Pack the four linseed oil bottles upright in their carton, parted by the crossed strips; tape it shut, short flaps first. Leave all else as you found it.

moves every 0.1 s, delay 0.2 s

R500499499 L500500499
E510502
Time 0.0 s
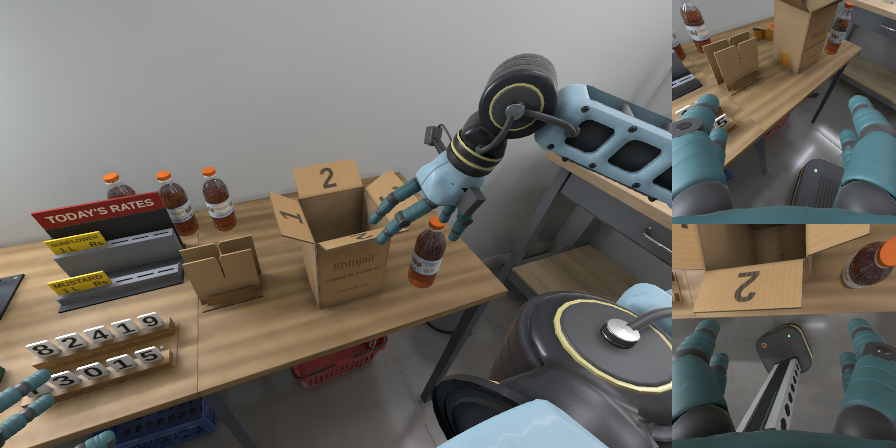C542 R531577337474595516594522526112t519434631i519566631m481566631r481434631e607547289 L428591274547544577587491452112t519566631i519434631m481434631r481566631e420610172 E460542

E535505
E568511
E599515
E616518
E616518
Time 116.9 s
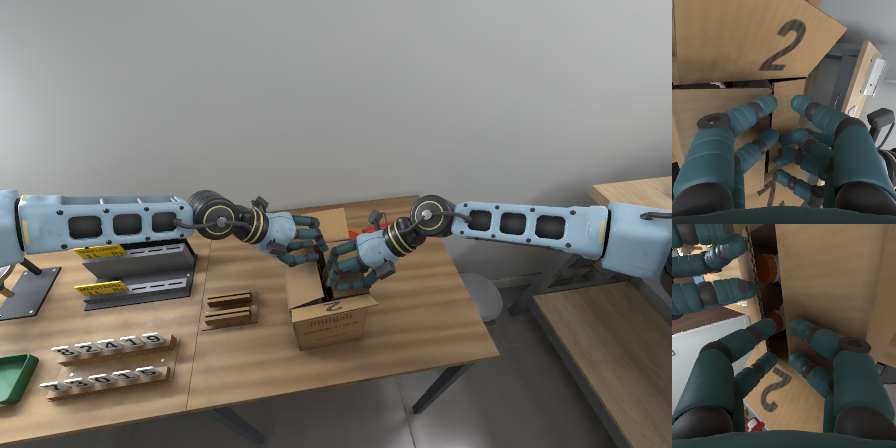C548 R500625330428569493569572506011t519486631i519513630m481512630r481485631e597558291 L491621346567569526565428525010t519514631i519487631m481487631r481515631e399550290 E500548

R502495496i500503501 L512512501
R504488494m500504502 L506510500
R508478490
R512468484i500501500m500501500 Li500497501
R517464474i500499500m500499499 Lm500498501
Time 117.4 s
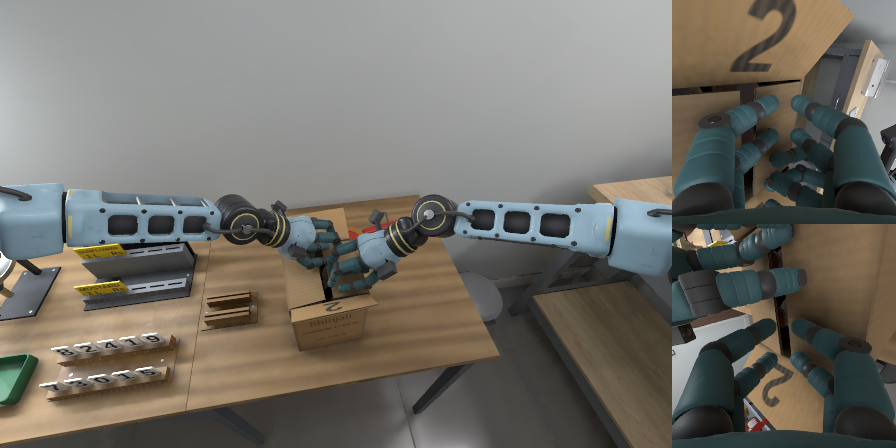C548 R501622328428569494569572506013t519486631i519515631m481515632r481486631e599556290 L497626347567569526565428525010t519514631i519488631m481488630r481514631e405551293 E500548

R520466463500499500500i500499500
R522475453500497500500 Li500496501m500497501
R522485447500495500500
R522497444499492500500 Li500495501
R520507445499490500500
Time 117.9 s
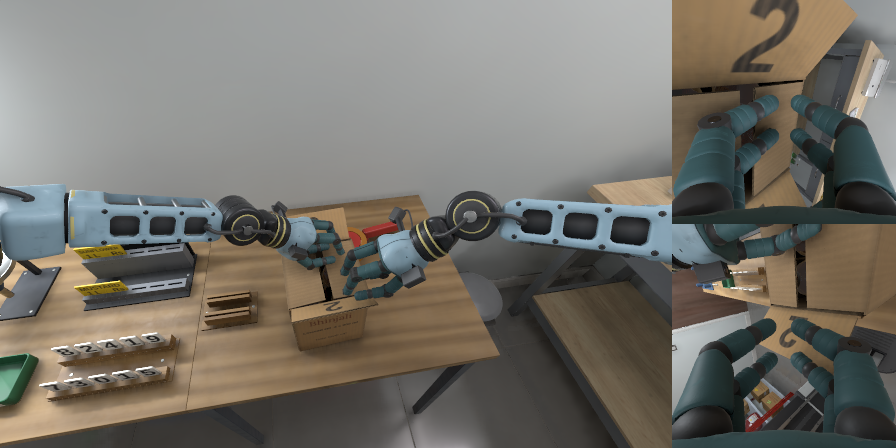C548 R509610313428570493569572508012t519486631i519514631m481514631r481486631e611549279 L497626347567569526565428525010t519514631i519487631m481487631r481514631e405551294 E500548

R515520456499490500500e513508482 Lm500497502
R510532469499492500500e505509493
R504545487 Li500496502m500497502
R499551500 Lm500496501
R497546505
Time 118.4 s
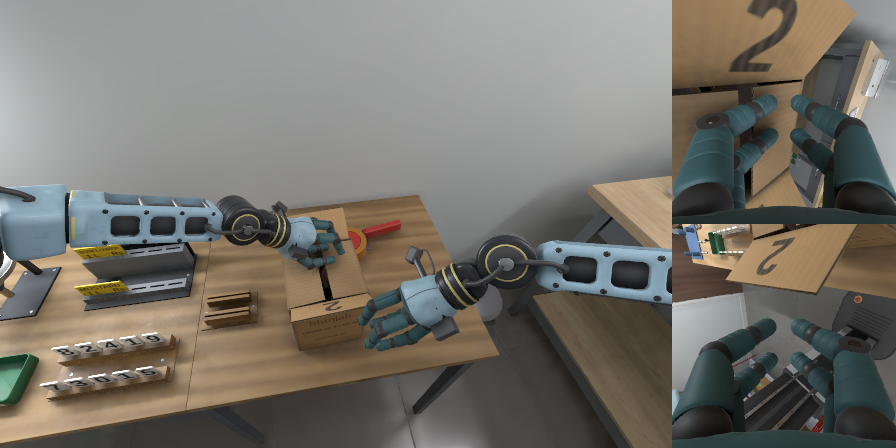C548 R515619297429569485567572515012t519486631i519514631m481514631r481486631e616552272 L497626347567569526565428525011t519514631i519486631m481487631r481514631e405551294 E500548

R497535505 Li500496501
R499520503
hold
Lm500497500
hold
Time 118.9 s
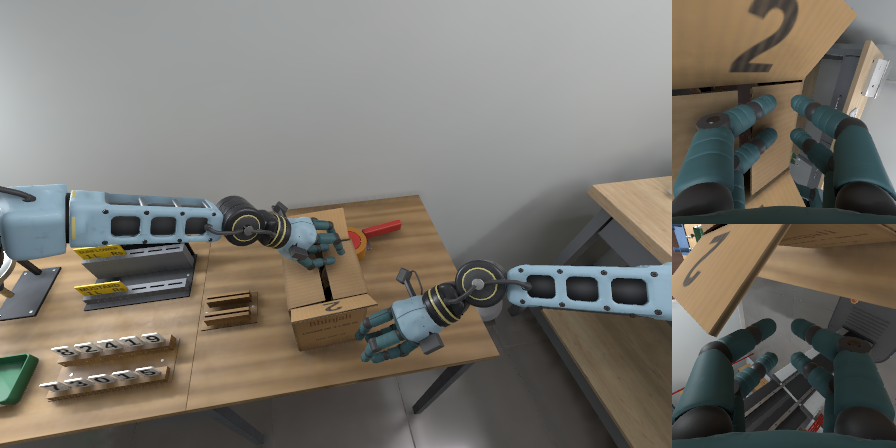C548 R515633299430569483567572515012t519486631i519514631m481514631r481486631e613558276 L497626347567569526565428525012t519514631i519485631m481486631r481514631e405551294 E500548

Li500497501
hold
Lm500498501
R499499500
R498496504
R497491510501499500500 Li500498501
R494482518 Li500498501m500499501
R491475524 Li500498500
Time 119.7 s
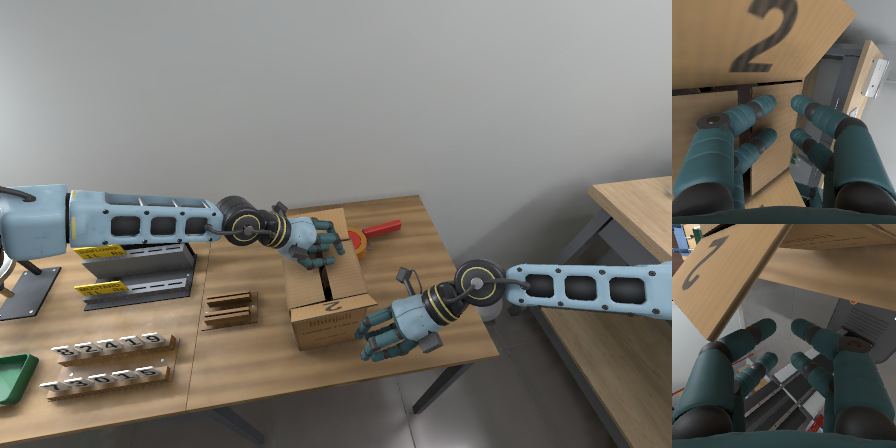C548 R514632300430569484568572515012t519486631i519514631m481514631r481486631e613558276 L497626347567569526565428525012t519514631i519485631m481485631r481514631e405551294 E500548

R488470528
R486469530
R483472531 Lm500498500
R481477533
R481490535t499500500e474498524
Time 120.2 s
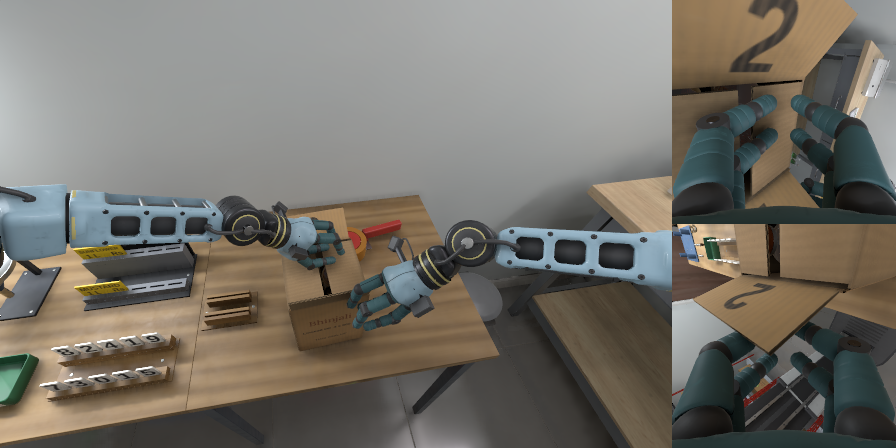C548 R510621312430570484568572516012t519486631i519514631m481514631r481486631e608555282 L497626347567570526565428525011t519514631i519486631m481486631r481514631e405551294 E500548

R483502537
R486512535
R490517531 L499500499
R493517524t501500500 L496495500
R495513517i500504501 L492488501
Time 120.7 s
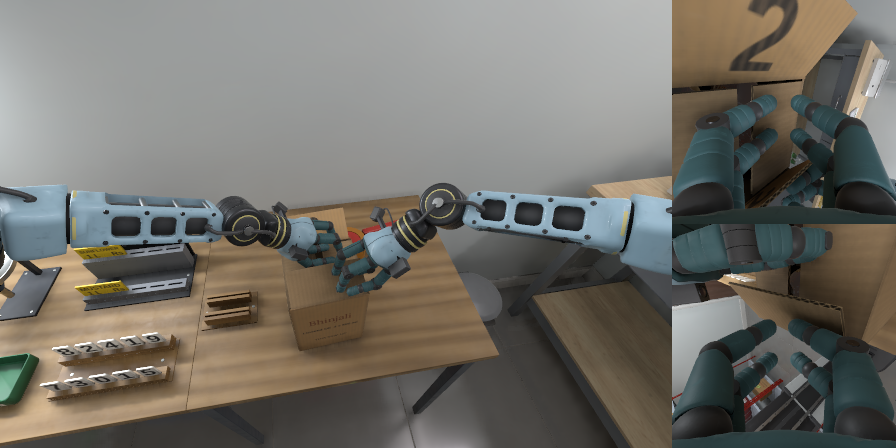C548 R503620326430569483567572516009t518486631i519511630m481514631r481486631e600555290 L497626347567569526565428525012t519514631i519486631m481486631r481514631e405551294 E500548

R497508509i500506502 L486477504
R499503502 L478468507i500501500m500501500
R503494498i500507502 L469466514
R507485496i500508502 L461470522i500502500
R513472494i500508502 L456477531
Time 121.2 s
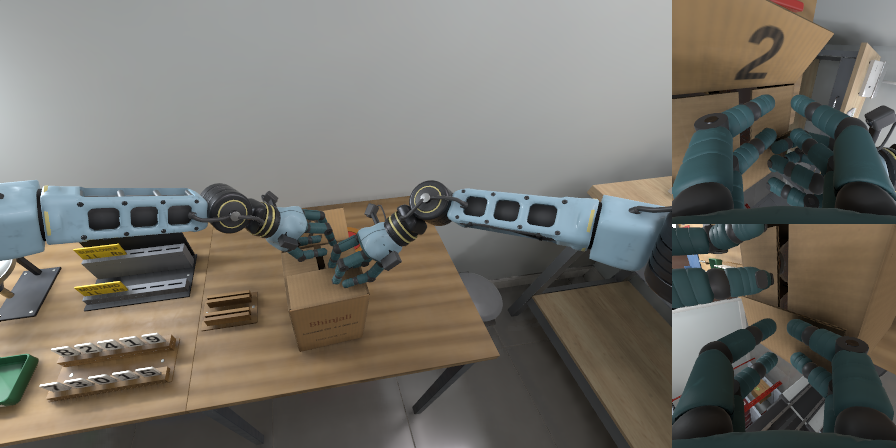C548 R502624331430569484567572516008t519486631i519511630m481514631r481486631e595559292 L492618349567569526565428525013t519514631i519484631m481485631r481514631e401550291 E500548

R518461493t500499500i500509502m500501500r500499500 L455485537500501500500
R518456495498502501500i500508502 L457494544500503500500
R516456498497505502500t500494500i500511501m500506500r500494500 L461504548500504500500
R509463504494509505500t500493500i500510500m500507500r500493500 L466513547500505500500
R502469510492513507500t500495500i500502499m500505500r500495500 L472522541500504500500
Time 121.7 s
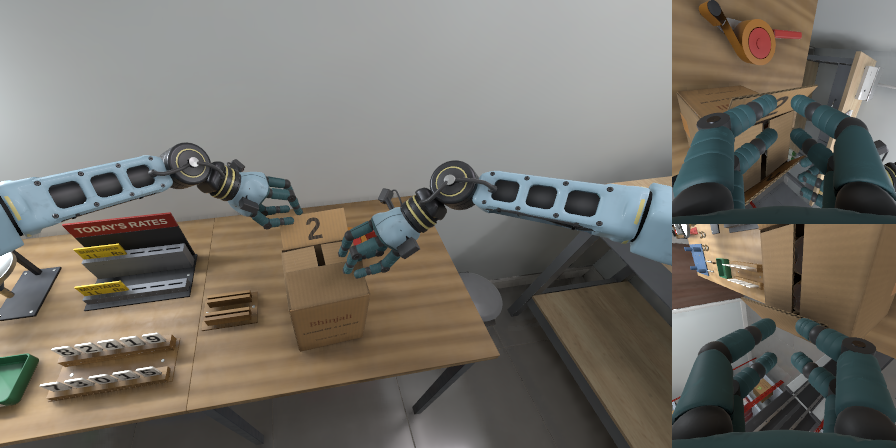C548 R508611330429569485567572515018t519485631i519520632m481515631r481485631e601554289 L474611364568570524565428524012t519514631i519486631m481486631r481514631e396553287 E500548

R498474515491516509500t500493500i500502499m500508500r500493500 L483535527
R497478518490518510500m500506500e503499498 L494548512
R499480520490518511500 L502558500501500501500
R501481521490519511500 L507559493
R505483522489519510500 L508541486
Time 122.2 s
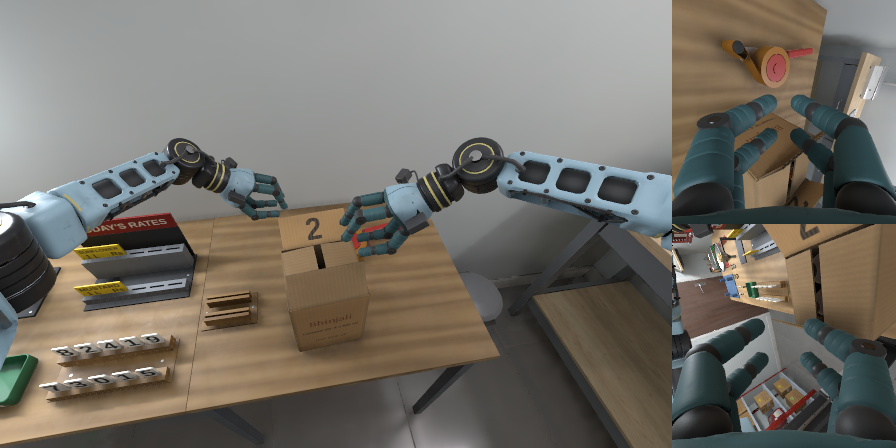C548 R508598336419558494558580490036t519474631i519526631m481525631r481475631e605551284 L465627377569569520566428521012t519514631i519486631m481486631r481514631e409566293 E500548

R507484523489519510500 L508516480
R510485522489518510500 L507489478e476486490
R511486522489518510500 L506472477
R513488522489519510500 L507464477
R515490522489519510500 L509463475
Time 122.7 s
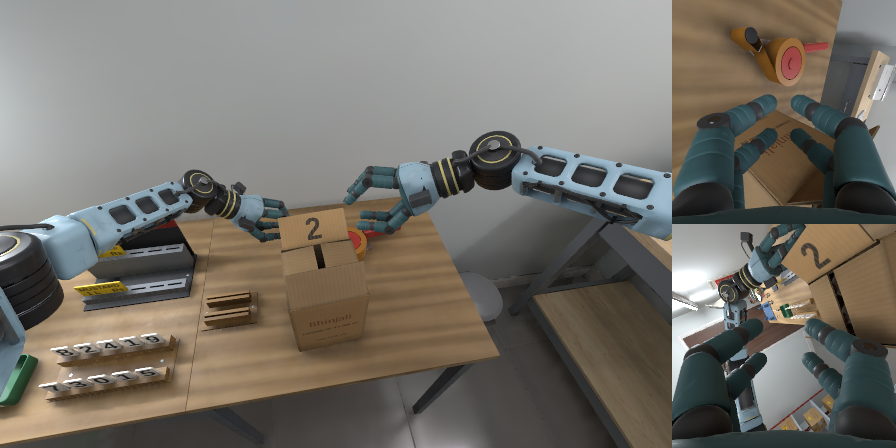C548 R511591345412547507542584465036t519474631i519526631m481526631r481474631e607552283 L468634371568570521567428520012t519514631i519486631m481486631r481514631e407570291 E500548

R517491521489519511500 L512466473
R519492520489518511500 L515469470
R521494519489518510500 L517475467
R520495517490517510500 L517481466
R515497512493513507500 L512489474
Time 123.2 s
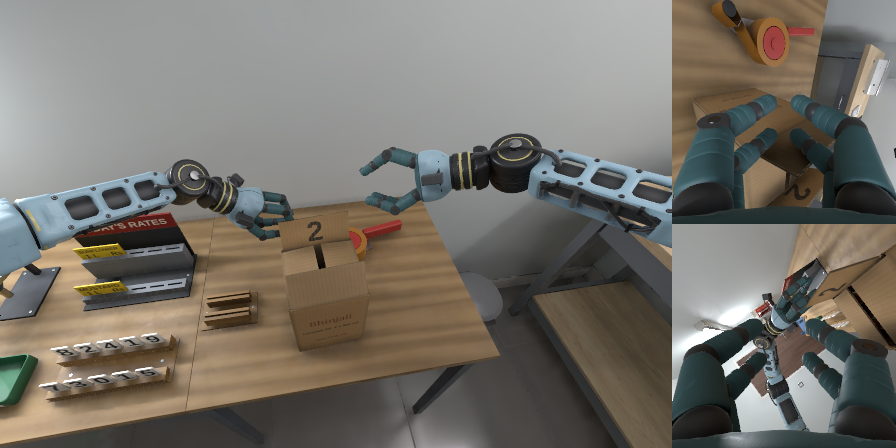C548 R517587356410536524516580443036t519474631i519526631m481526631r481474631e610554280 L472620361568570522567428520011t519514631i519486631m481486631r481514631e397559287 E500548

L507494485
hold
L501499498m500502500
hold
R500499498
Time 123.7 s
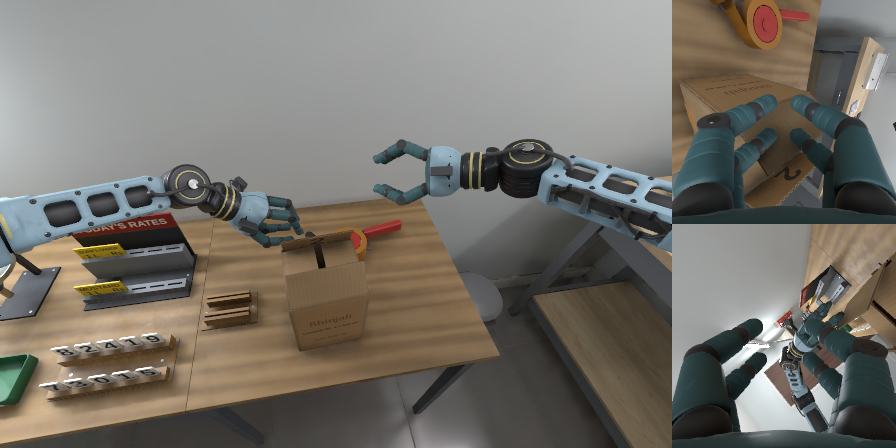C548 R522586360411531534502576435036t519474631i519526631m481526631r481474631e612555278 L476617353568570521567428520011t519514631i519486631m481485631r481514631e393555284 E500548

hold
hold
R501499498
hold
R501499498 Lm500500499
Lm500499499
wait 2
R508498504496506503500 L504505486
R516498510493512507500 L507511475m500499501
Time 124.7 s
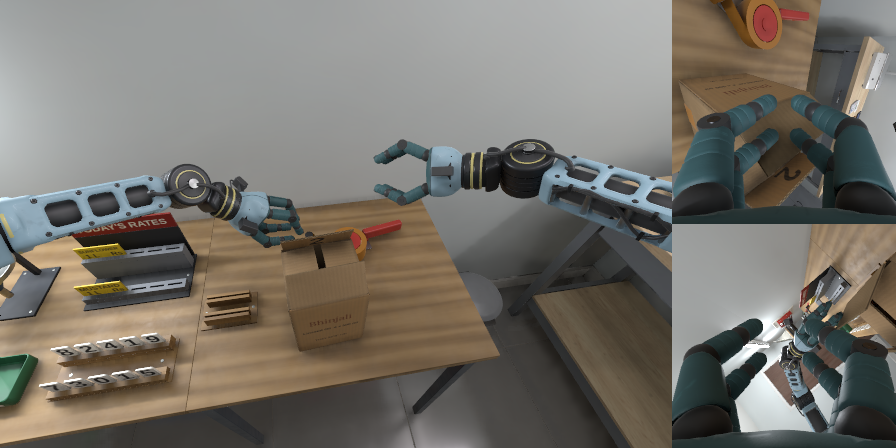C548 R522586360411531534502576435036t519474631i519526631m481526631r481474631e612555277 L476617354569570521567428520011t519514631i519486631m481487630r481514631e393555284 E500548

R522498514490516510500 L509516468m500498501
R525499514489517511500 L510518468
R527500512489518511500 L508515474m500496502
R527501512489518511500 L505511481m500495502e499500499
R527503511489518510500 L501501490m500494503e499498499
